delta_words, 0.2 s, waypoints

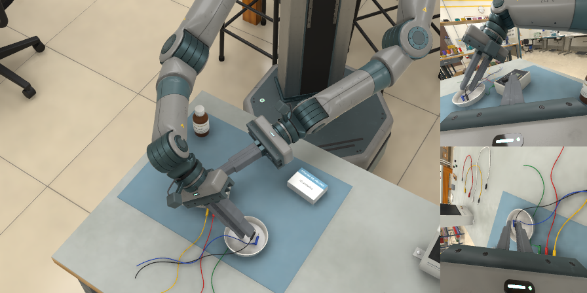R 0 1211 653, 60 73 -34, -69 68 23, 14. L -53 1195 798, -84 16 -52, -52 0 85, 0. Camera 1254, -4 81 59, 100 5 0

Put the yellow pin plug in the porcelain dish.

R left 38 up 12 away 20 tipaway 0 L right 2 down 20 near 2 tipaway 2 tipright 3
